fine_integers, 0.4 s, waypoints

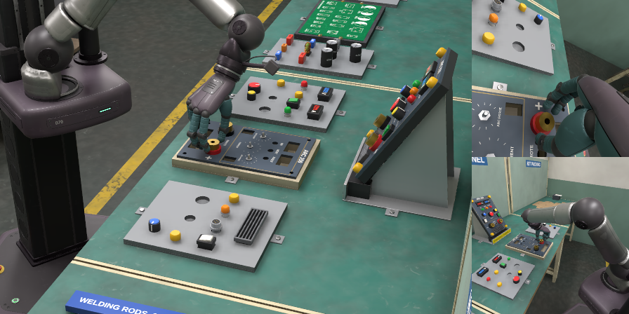R 522 167 51, 0 0 -100, 19 -98 0, 35, tips 15 22 125, 24 72 125, 6 72 125, -10 40 64, -22 40 58. Base. Camera 1744 -599 870, -71 48 -51, 56 83 0
52206,16694,5115,31222,3059,46,3533,1461,2166,12470,2370,7222,12543,595,7176,12515,-973,4029,6367,-2186,3992,5806,0,0,0

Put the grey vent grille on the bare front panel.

53173,16401,6785,31025,4579,25,4314,1461,1768,12470,2370,7622,12543,595,7576,12515,-973,4029,6567,-2164,3885,5950,6,-2,0
